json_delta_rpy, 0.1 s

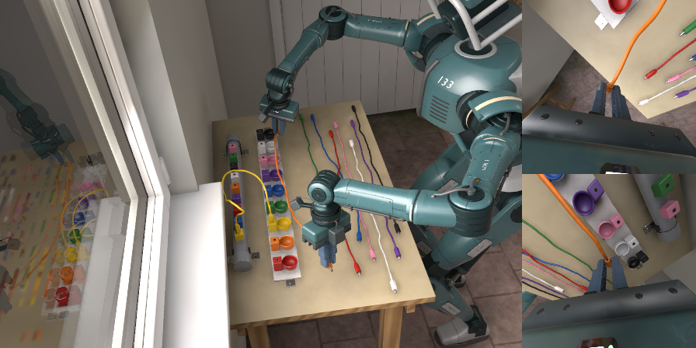R 546 -149 128, 7 -19 -98, 88 -45 15, 12. L 488 381 130, 3 18 -98, -84 -52 -12, 12. Base. Camera 604 1211 1182, 1 -74 -67, -99 9 -11

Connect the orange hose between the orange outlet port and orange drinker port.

{"right": {"position": {"x": 5.5, "y": 2.3, "z": 3.5}, "rotation": {"roll": 2.8, "pitch": -1.1, "yaw": -2.4}, "grip": 0.00}, "left": {"position": {"x": 2.7, "y": -4.5, "z": 3.2}, "rotation": {"roll": -2.8, "pitch": -1.3, "yaw": 1.9}, "grip": 0.00}}
